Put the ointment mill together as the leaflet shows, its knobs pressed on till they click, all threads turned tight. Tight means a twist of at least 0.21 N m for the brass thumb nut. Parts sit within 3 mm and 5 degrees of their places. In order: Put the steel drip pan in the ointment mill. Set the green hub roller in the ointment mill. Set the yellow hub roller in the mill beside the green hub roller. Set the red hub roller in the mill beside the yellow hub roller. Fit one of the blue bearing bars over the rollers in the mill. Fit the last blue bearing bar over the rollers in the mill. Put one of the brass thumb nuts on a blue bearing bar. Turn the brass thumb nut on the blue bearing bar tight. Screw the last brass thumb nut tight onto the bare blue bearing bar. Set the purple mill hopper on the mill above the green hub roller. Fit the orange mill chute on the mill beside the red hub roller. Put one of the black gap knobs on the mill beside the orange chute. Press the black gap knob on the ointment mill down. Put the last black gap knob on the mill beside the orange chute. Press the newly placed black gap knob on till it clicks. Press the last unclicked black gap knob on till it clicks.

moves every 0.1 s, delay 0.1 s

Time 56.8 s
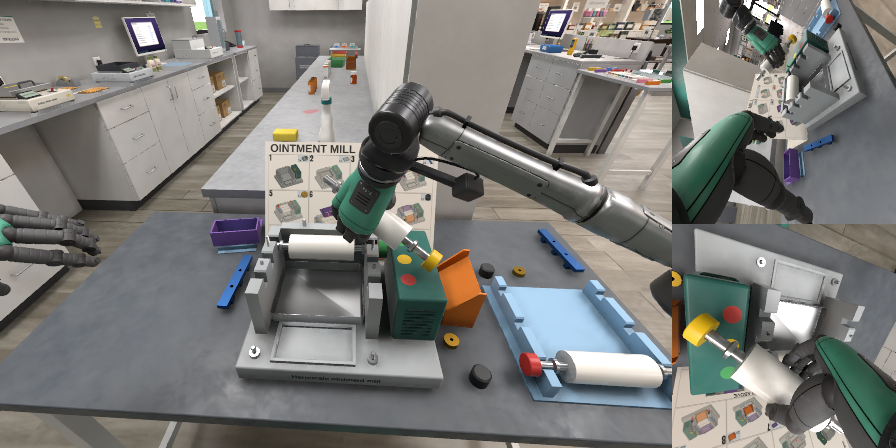C536 R513573354521559578450575456042t516519624i521576625m504575625r488575622l473572609e581544288 L403569320507587550407524472096t515512623i521394624m504394625r487393622l472396602e392588235 E503530

R461510498499476482500
R461513498499477482500l501497499
R463517498499478482500
R473522498499483487500
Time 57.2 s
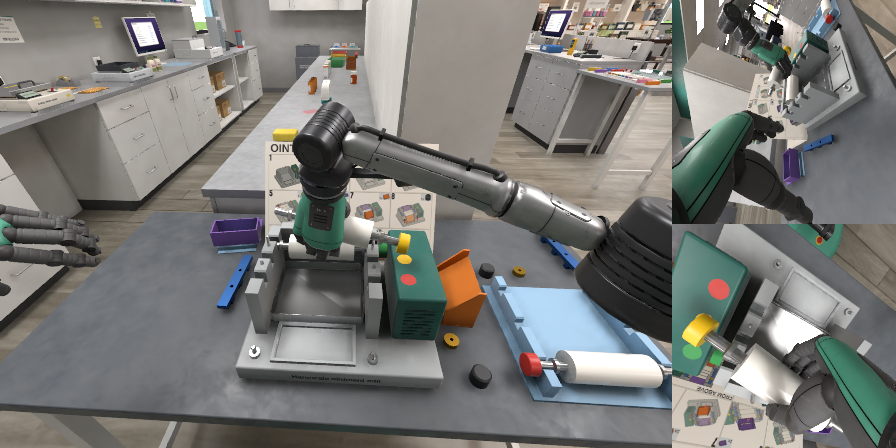C536 R497579354509557582487582444042t515519624i521575625m503576625r488576622l473573609e565542293 L403569320507587550407524472096t515512623i521394624m504394625r487393622l472396602e392588235 E503530

R485524498499490493500
R496516498
R500505498500499499500
hold
